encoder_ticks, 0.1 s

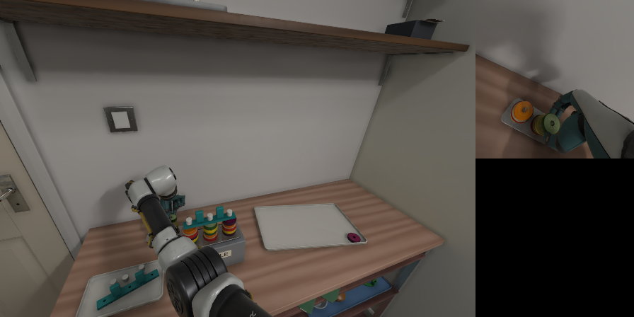R joints 66 -13 41 -22 -80 35, 703 -129 94, -16 7 -98, 89 -43 -17, 36, tips 15 20 124, 23 70 125, 7 71 125, -10 40 62, -21 39 57. Torso joints 292. Base. Camera 112 -50 622, 76 -48 -44, -52 -86 4
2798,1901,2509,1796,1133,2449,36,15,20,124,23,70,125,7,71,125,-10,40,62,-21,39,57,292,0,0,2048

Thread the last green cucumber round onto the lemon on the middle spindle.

2790,1899,2520,1788,1135,2448,21,16,32,122,23,65,125,6,64,123,-10,40,60,-20,39,54,292,0,0,2048
